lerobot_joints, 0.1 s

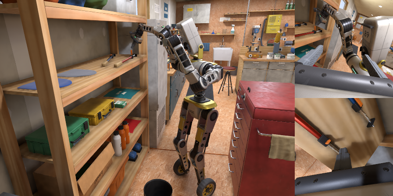R joints 149 -8 95 86 44 67 79, 323 -574 1362, 28 -46 -84, 26 -81 53, 0. L joints 83 25 -26 88 -36 83 -21, 334 60 1445, -48 -87 -7, -87 47 13, 110. Torso joints 473. Camera 1120 1172 1539, -45 -83 -34, -88 48 -2
{"right_j1.pos": 149.1, "right_j2.pos": -7.8, "right_j3.pos": 94.7, "right_j4.pos": 85.7, "right_j5.pos": 43.9, "right_j6.pos": 67.5, "right_j7.pos": 78.7, "right_grip.pos": 0, "left_j1.pos": 83.4, "left_j2.pos": 25.4, "left_j3.pos": -25.9, "left_j4.pos": 87.8, "left_j5.pos": -36.1, "left_j6.pos": 83.4, "left_j7.pos": -20.7, "left_grip.pos": 100, "t1.pos": 473.3}

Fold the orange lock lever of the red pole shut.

{"right_j1.pos": 149.3, "right_j2.pos": -8.5, "right_j3.pos": 96.2, "right_j4.pos": 87.9, "right_j5.pos": 43.6, "right_j6.pos": 65.4, "right_j7.pos": 78.7, "right_grip.pos": 0, "left_j1.pos": 83.2, "left_j2.pos": 25.4, "left_j3.pos": -25.9, "left_j4.pos": 87.9, "left_j5.pos": -36.1, "left_j6.pos": 83.4, "left_j7.pos": -20.8, "left_grip.pos": 100, "t1.pos": 474.2}
